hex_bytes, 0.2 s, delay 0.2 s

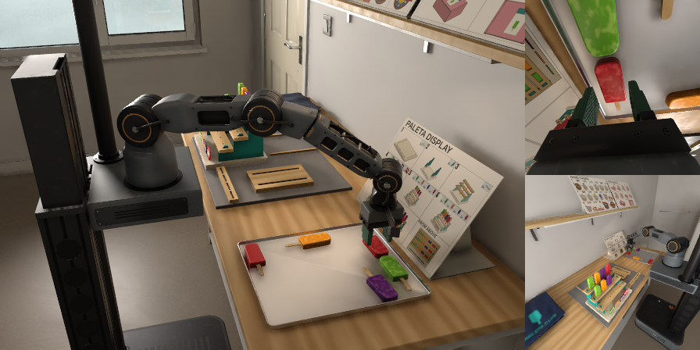R 296 727 1070, -2 100 9, -97 0 -25, 48. Base. Camera 775, -1 45 89, 100 1 0

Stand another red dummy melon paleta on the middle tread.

81B7F68238008008007C7800800800
